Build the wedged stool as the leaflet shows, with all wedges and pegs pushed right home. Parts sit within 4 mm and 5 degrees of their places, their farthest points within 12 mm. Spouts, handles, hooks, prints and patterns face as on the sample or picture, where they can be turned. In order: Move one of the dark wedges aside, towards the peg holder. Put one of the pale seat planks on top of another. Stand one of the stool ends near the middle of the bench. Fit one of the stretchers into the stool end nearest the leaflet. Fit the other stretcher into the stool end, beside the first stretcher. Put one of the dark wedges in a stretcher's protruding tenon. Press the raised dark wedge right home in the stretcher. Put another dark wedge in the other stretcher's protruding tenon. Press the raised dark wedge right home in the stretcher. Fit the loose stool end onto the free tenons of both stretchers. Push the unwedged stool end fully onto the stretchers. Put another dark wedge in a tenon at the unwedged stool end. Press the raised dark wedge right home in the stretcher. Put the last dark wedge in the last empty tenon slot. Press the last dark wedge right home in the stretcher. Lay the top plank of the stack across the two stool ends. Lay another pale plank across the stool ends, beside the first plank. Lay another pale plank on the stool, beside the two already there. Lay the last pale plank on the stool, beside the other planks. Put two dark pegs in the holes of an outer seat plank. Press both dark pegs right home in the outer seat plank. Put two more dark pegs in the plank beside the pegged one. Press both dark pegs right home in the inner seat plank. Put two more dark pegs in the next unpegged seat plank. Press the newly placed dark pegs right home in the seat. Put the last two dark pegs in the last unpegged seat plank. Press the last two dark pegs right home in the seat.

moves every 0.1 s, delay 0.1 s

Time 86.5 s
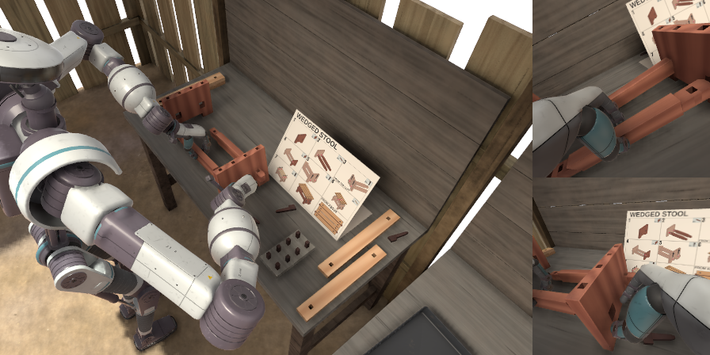C552 R467808472467585542579500561026t521526653i522590655m509554592e476721327 L425814524508599488421499439019t521463653i531424654m506422654e320726591

hold
hold
R499500501 L501499499
R498501502 L502499497
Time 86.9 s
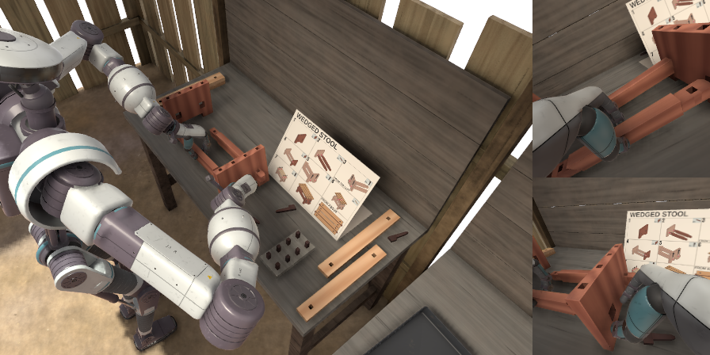C552 R467808472467585542579500561026t521526653i522590655m509554592e476721327 L425814524508599488421499439019t521463653i531424654m506422654e320726591

R498502503 L503500496501499500500
R498502503 L504500495
R498502503 L504500495
R498501502 L503500497501500501500
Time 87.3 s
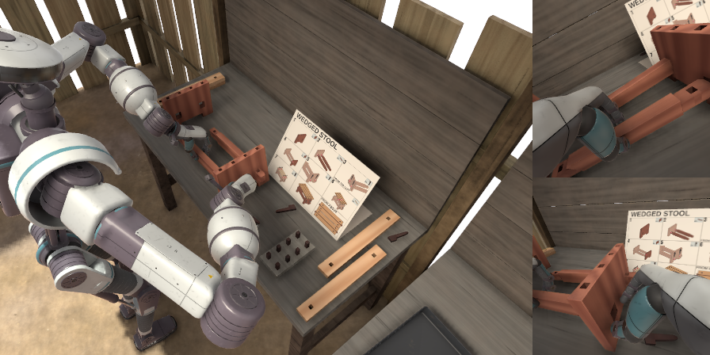C552 R466808474467585542579500561026t521526653i522590655m509554592e476722328 L426815523508599489422499438019t521463653i531424654m506422654e322728591

hold
R499500500 L500499499500500500500
hold
hold
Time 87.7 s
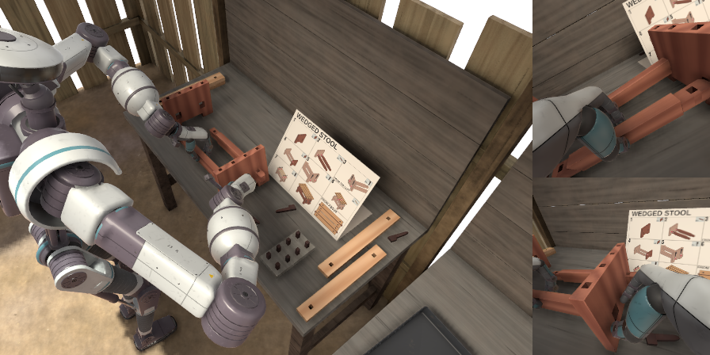C552 R465809474467585542579500561026t521526653i522590655m509554592e477723329 L427815522507599490422499438019t521463653i531424654m506422654e324728590

L500499499
L501499498500499500500
L503499496
L504499494
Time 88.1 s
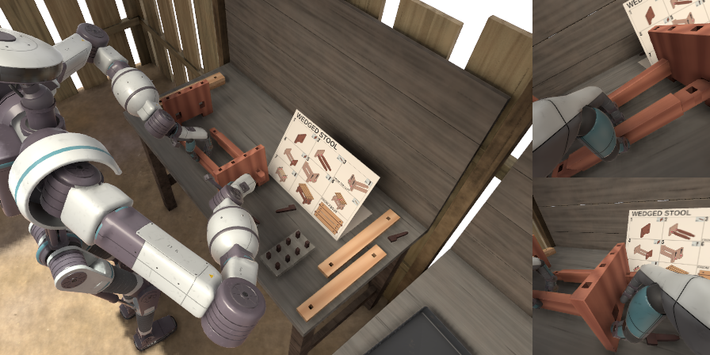C552 R465809474467585542579500561026t521526653i522590655m509554592e476723329 L427815521507599490422499437019t521463653i531424654m506422654e324728590

R500501500 L505499494
R499502501 L505498494
R499503501 L504498494e509500499
R498503502e503500504 Le508499499
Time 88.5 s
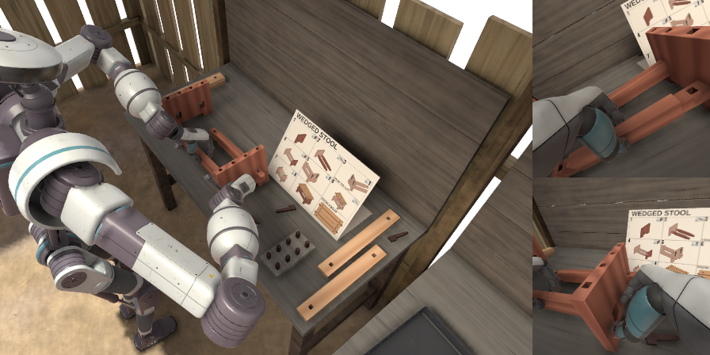C552 R466809474468585542579500561026t520526653i522590654m509554592e476723329 L429815519507599490422499437019t521463653i531424654m506422654e327730590

Rt501499500 L502499496
L502498498
R498502502t502499500
hold
Rt503499500
